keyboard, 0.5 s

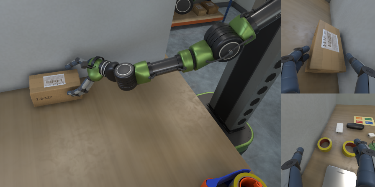R -140 471 979, -61 58 -55, -67 0 75, 126, tips 0 -75 146, 12 74 147, -12 74 147. L -208 631 665, -85 52 0, -26 -42 87, 94, tips 0 55 146, 12 -56 147, -12 -57 147. Camera 711, 7 72 69, 100 -9 0

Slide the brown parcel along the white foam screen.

L> a3 w8 z5 middle 0 1 0
